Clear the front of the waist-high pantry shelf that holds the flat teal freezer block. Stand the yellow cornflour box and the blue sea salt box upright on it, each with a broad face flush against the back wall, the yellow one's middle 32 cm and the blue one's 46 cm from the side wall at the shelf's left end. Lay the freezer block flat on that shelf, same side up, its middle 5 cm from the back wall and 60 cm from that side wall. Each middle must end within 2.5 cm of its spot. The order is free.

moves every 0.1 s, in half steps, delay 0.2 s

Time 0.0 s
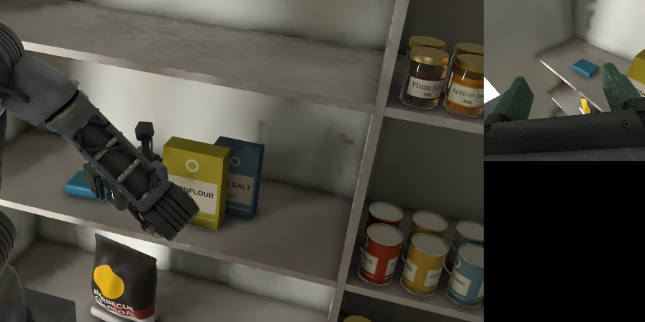C528 R455629475441508581580490559094e420569429

hold
R500506500
R500520500e502518501
R500536500e500536500
R500546500e502546501
R500550500e506544500
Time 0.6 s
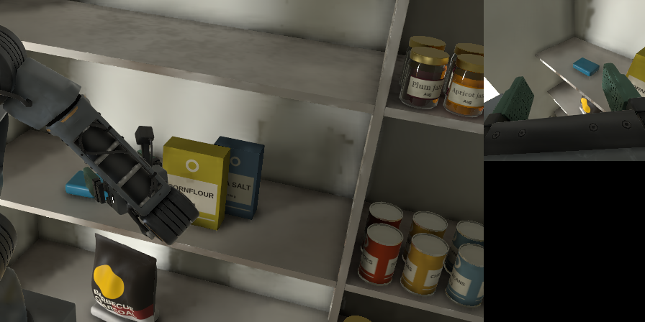C528 R455633475441508581580490559094e421573429

R500546500e504542501
R500538500e496540499
R500522500e488534499
hold
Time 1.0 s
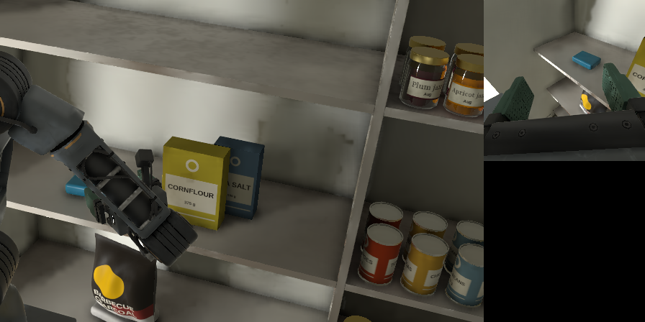C528 R455643475441508581580490559094e421582429

hold
hold
hold
hold
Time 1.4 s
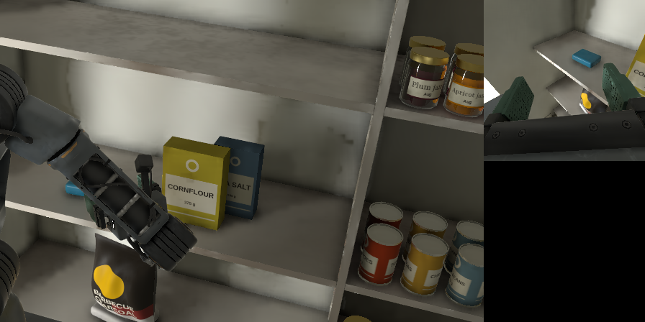C528 R455644475441508581580490559094e420584429

R501504502502496494487
R505508505504494487500
R510514509506490477500
R513518512507486469500
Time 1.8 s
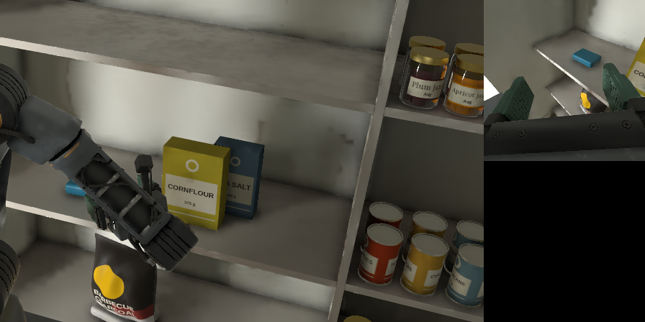C528 R455645475440509579578486561094e421584430

R513522512507484467500
R513522512509484467500
R513522512510484465500
R515522513508484465500
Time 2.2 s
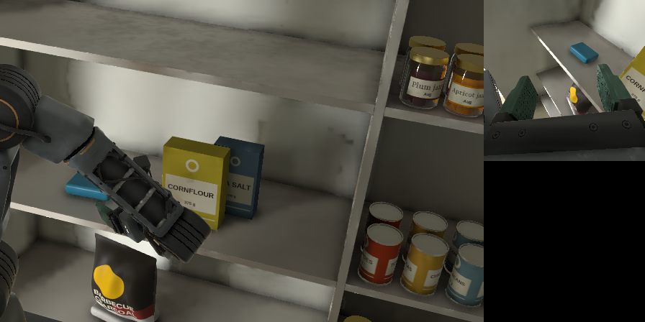C528 R458649478435519573565465567081e426585431

R515522513508484465500
R515522513509484467500
R515522513509484467500
R515522513508484465500
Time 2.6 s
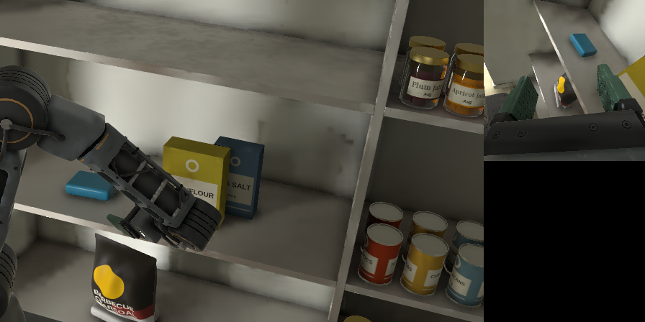C528 R461654480432532566545446571081e429586433

R513522512508484465500
R515524513509484467500
R518524511509484467500
R516522511510484465500
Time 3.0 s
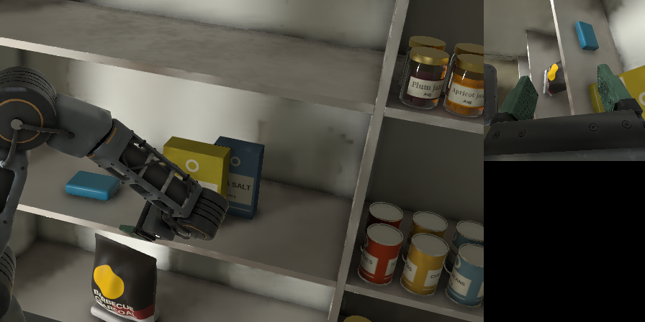C528 R465659483434544561520433571081e431587435

R515522513508484465500
R517522513507484467500
R517522513509484467500
R517520513510484465500
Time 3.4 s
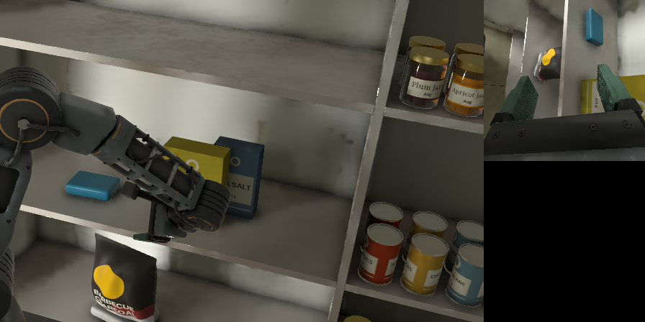C528 R468664486440557556494427568081e431587436

R517520513508484465500
R520520512507486467500
R520520512509484467500
R519520514510484465500
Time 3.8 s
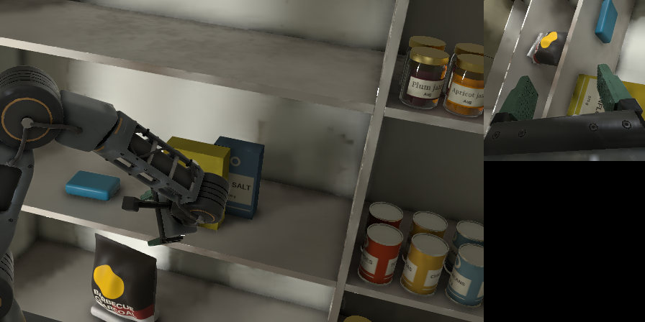C528 R472668488449567553467427560081e431587437

R519520514510484465500
R521518514507484467500
R521518514507484467500
R520516516510484465500
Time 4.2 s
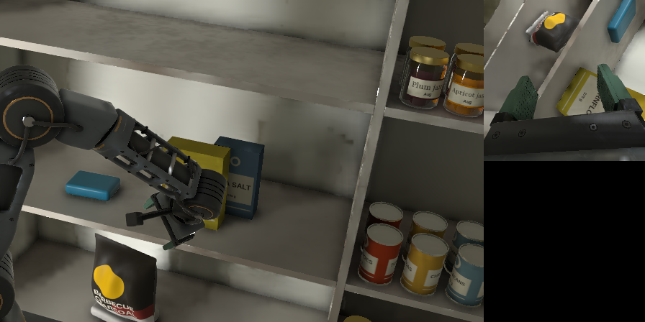C528 R476672491460575552443435550081e431587438

R520516516510484465500
R520514516509484467500
R520514516507484467500
R522514517508484465500
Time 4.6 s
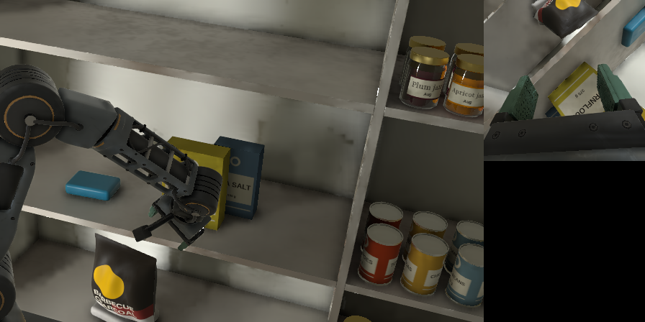C528 R481676495473580554423449537081e431587439

R522512517510484465500
R522512518509484467500
R522510518508484465500
R522508518508484465500
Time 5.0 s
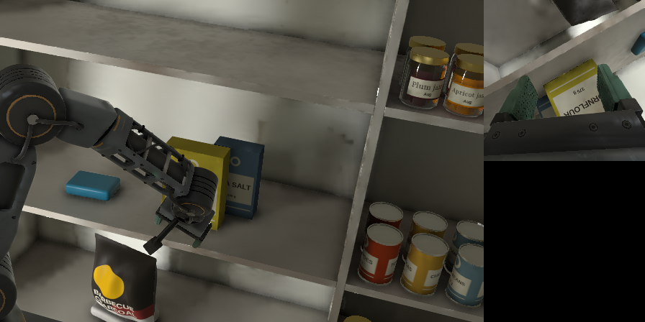C528 R486679499486582556408468524081e431587440

R522506518508484465500
R521506520507484467500
R519504520505486468500
R519504516504488472500
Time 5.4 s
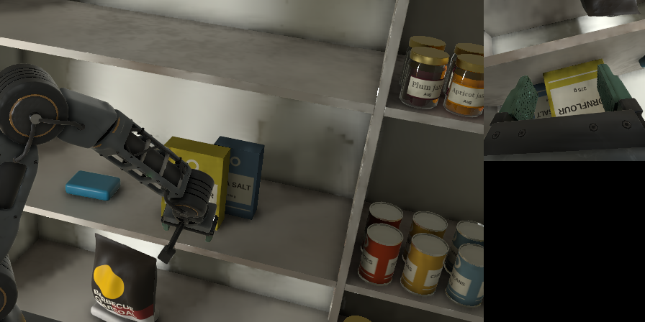C528 R490680503500580560401492511081e431588441

R513502512503490480500
R508500508504494487500
hold
R502500501
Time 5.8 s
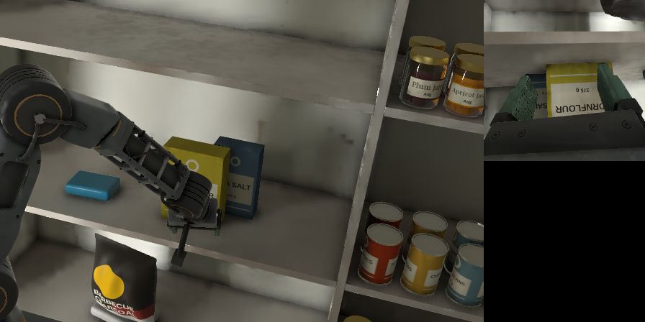C528 R493681506508578562400508503081e431588442

hold
hold
R503504513
R509508527
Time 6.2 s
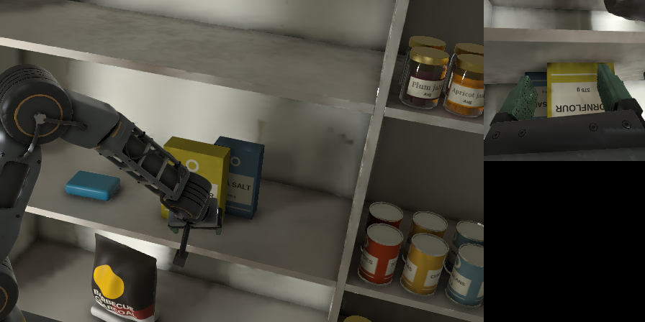C528 R493681506509577563400509503081e432588442

R516512540
R517512544
R514508545
R512502541
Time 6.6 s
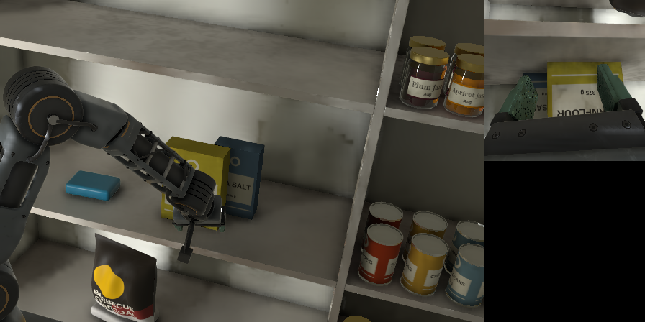C528 R496683513509578563400508503081e436591446

R508500531
R504500522
R491498516
R476498510
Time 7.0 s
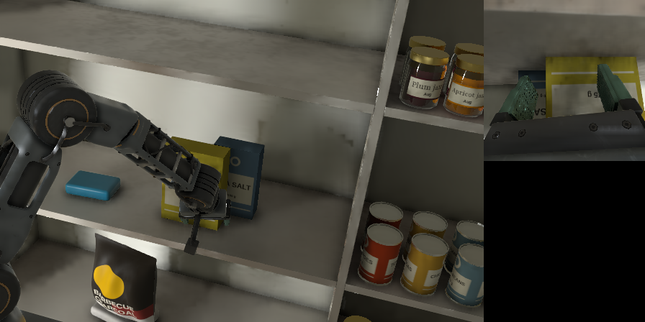C528 R498683520509578563400509503081e438593450

R458500511
R443500519
R428500536
R424500551
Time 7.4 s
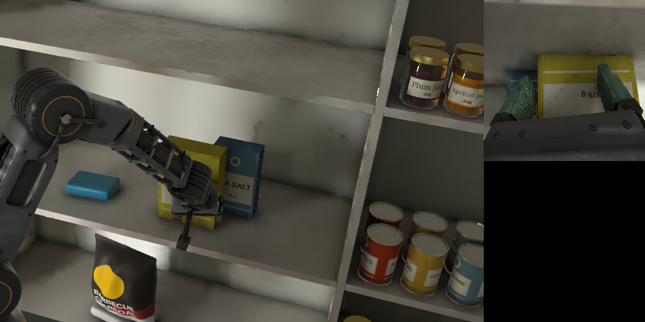C528 R490683523509577563400509504081e434591450

R435500571
R453498587500498500500
R469500595
R473500596
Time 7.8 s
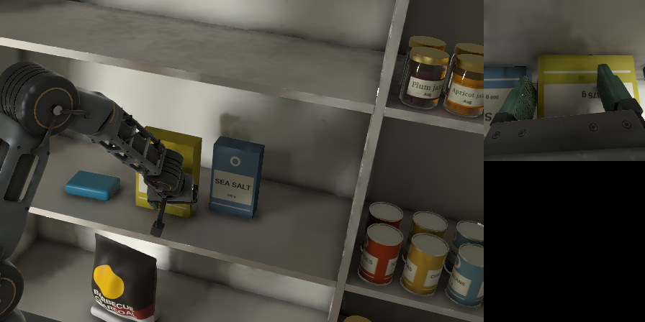C528 R477683538509578562400509503081e430591455

R469498595
R464498594
R455498587
R444498582500500500500
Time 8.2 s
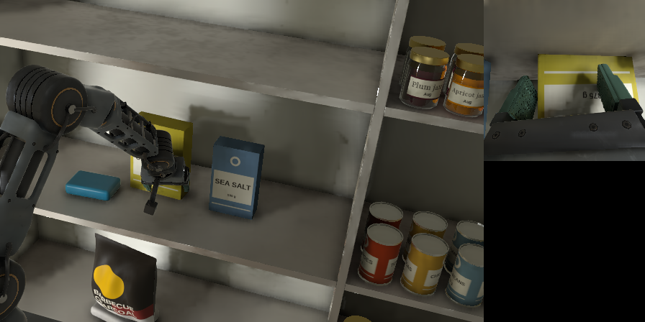C528 R470684558509578562400509503081e430596466

R436498580
R433498577
R434500575
R434500573
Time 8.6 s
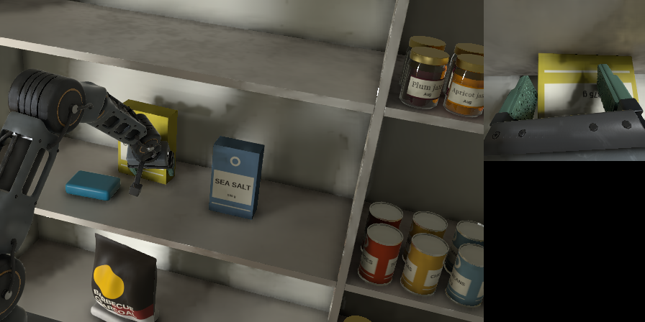C528 R458683574509578562400509503081e426601475

R437498570
R443498565
R461500551
R481500538
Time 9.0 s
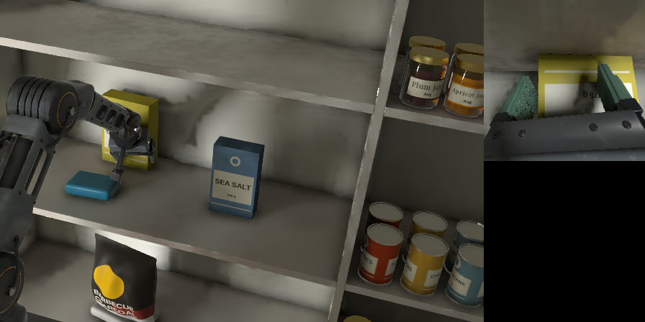C528 R444683589509578562400509503081e421607484

R496500528
R502500521
R503500513
hold
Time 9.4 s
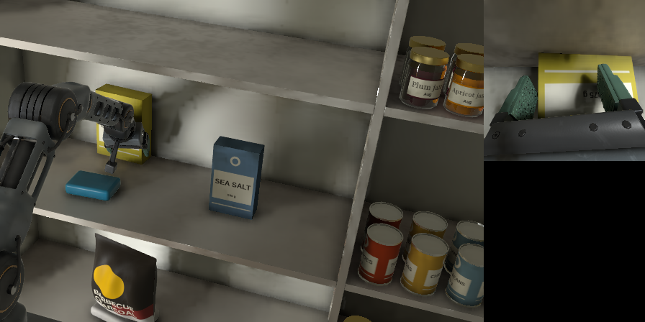C528 R442683595508578562400509503081e421612488

hold
hold
R505498483
R509496459500502500485
R526494430495502503500
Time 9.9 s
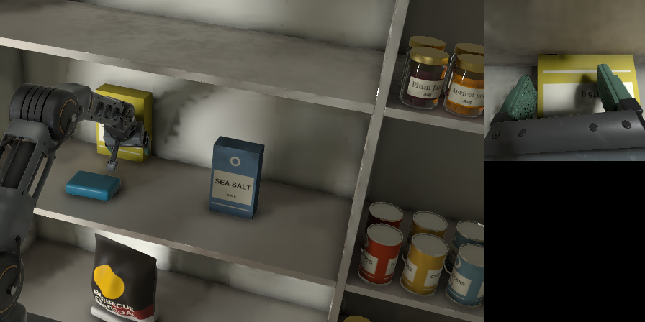C528 R442683596508578563400509503081e421611487

R544492415493502504500
R559494408493502504500
R565498408493502504500
R566502410493504504500
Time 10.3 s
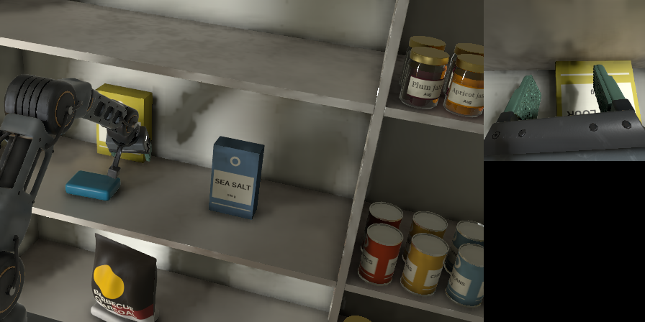C528 R448682581508580560400507504066e423602477

R566504410495504505500
R565504408497504503500
R565506408496504501500
R564506410496504501500
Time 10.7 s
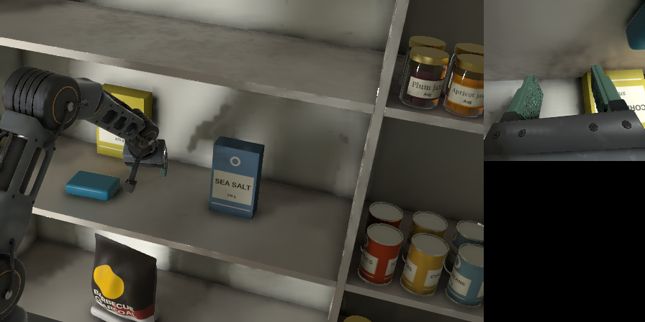C528 R462682562507582557400504506066e428596467

R566508412
R571506416
R575504423499498502500
R583504432502496501500
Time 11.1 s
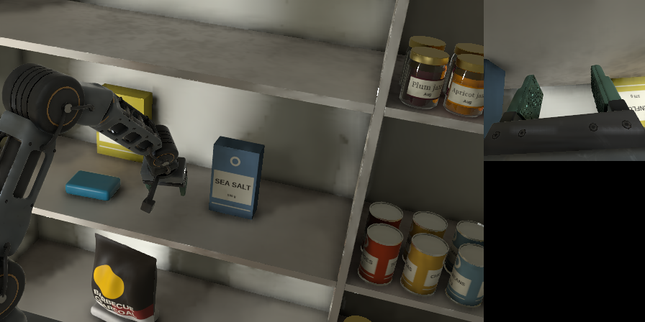C528 R476683543507583555400503508066e431593458

R591504442503494497500
R597504450505492495500
R597504456508492494500
R592510461508492494500
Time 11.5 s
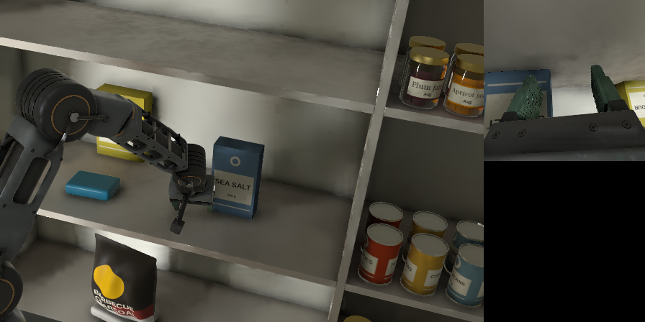C528 R495684529506582557400504504066e440595455

R579512468508494494500
R558510477505496495500
R537508485503496497500
R516504494
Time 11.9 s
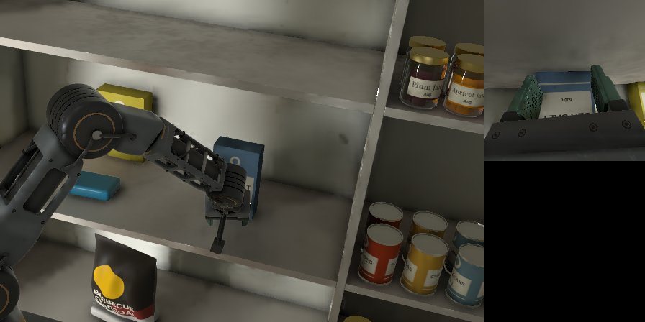C528 R513686521505578562400507499066e450600453

hold
hold
hold
hold
